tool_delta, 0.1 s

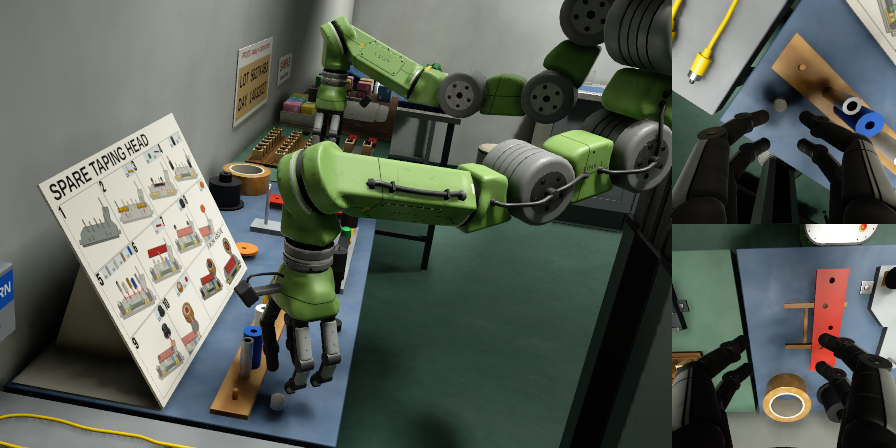R 27 395 1539, 1 100 0, -12 0 -99, 77, tips 18 -46 147, 18 47 147, -18 46 147, -18 -46 147. L 9 478 731, 1 100 1, -52 -1 85, 33, tips 19 24 146, 18 -24 147, -18 -24 146, -18 24 146. Base. Camera 525, 5 35 93, 99 -13 0

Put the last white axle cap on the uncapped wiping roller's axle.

R500500500500500500499t500500500i500500500m500500500r500500500 L505494511500501501501t500500500i500500500m500499500r500499500 B500500500
